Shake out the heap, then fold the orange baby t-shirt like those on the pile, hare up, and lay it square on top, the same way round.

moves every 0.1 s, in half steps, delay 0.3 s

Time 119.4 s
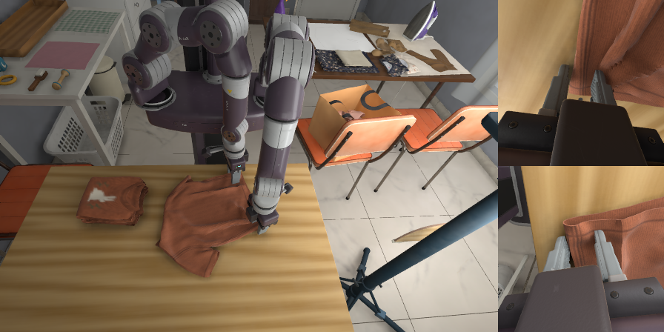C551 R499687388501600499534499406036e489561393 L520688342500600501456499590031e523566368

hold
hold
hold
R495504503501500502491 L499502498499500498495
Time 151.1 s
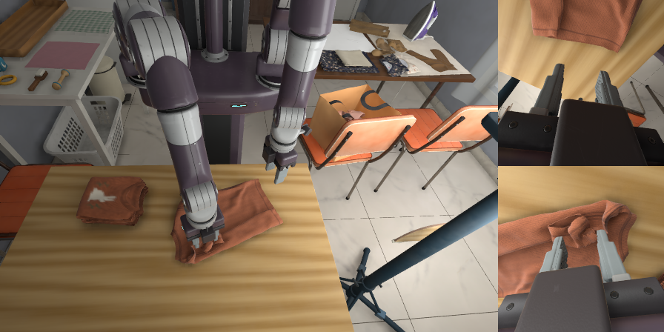C551 R482672322499600500410500457041e466556356 L529656368500600500457500590043e529529382

R502536499
R502536499
R502530499
R500522500499500498497
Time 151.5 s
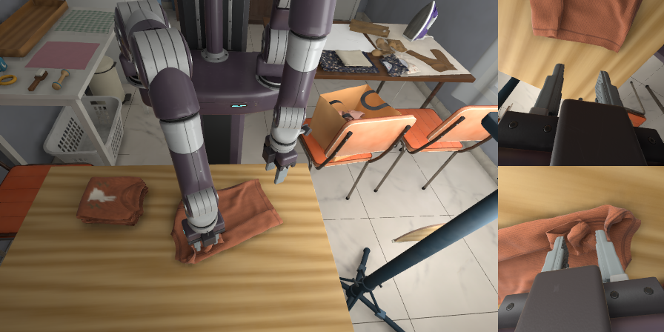C551 R482678322499600501410500457038e467562354 L529656368500600500457500590043e529529382

R498516501499500498508
R498508501
hold
hold
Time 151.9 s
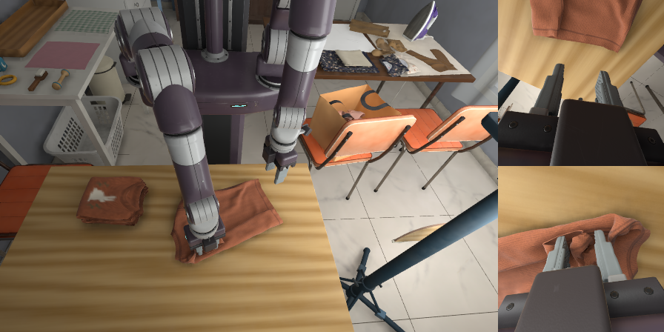C551 R482684321500600501410500457036e467567353 L529656368500600500457500590043e529529382

R498498501500500500491
hold
hold
R501498502
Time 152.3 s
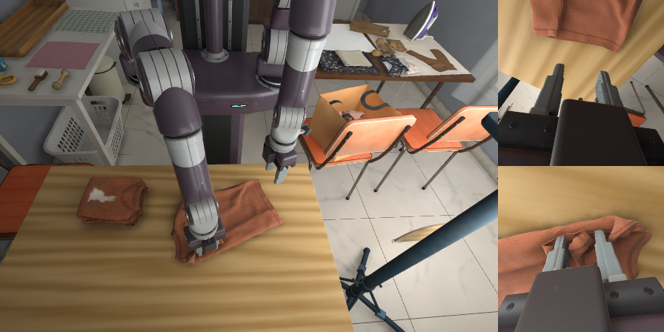C551 R482684321500600501410500457027e467567353 L529656368500600500457500590043e529529382

R501498502498500501493
hold
hold
hold
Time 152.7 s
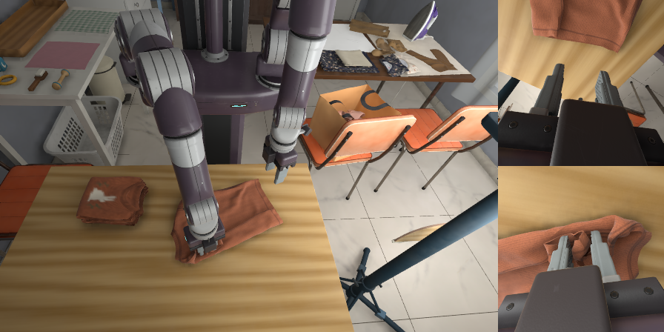C551 R482684321500600500410500457020e467567353 L529656368500600500457500590043e529529382

R498498501500500500492
hold
hold
R499498503500500500495
